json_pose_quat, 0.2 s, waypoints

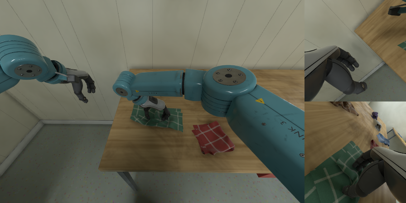R 524 -17 815, 0 -1 -100, 0 -100 1, 55, tips 15 12 124, 21 82 125, 4 82 125. L 545 260 933, 0 -1 -100, -100 1 0, 43, tips 15 -18 124, 21 -76 126, 4 -76 125. Base. Head 0 45. Camera 210 0 1228, 71 0 -71, 0 -100 0
{"right": {"position": [0.524, -0.017, 0.815], "rotation": [0.003, 1.000, -0.001, -0.002], "gripper": 0.055, "thumb": [0.015, 0.012, 0.124], "index": [0.021, 0.082, 0.125], "middle": [0.004, 0.082, 0.125]}, "left": {"position": [0.545, 0.260, 0.933], "rotation": [0.004, 0.702, -0.712, 0.002], "gripper": 0.043, "thumb": [0.015, -0.018, 0.124], "index": [0.021, -0.076, 0.126], "middle": [0.004, -0.076, 0.125]}, "base": [0.000, 0.000, 0.000], "head": [0.000, 0.784]}

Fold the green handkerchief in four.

{"right": {"gripper": 0.059, "thumb": [0.015, 0.009, 0.124], "index": [0.021, 0.084, 0.125], "middle": [0.004, 0.086, 0.125]}, "left": {"gripper": 0.044}}
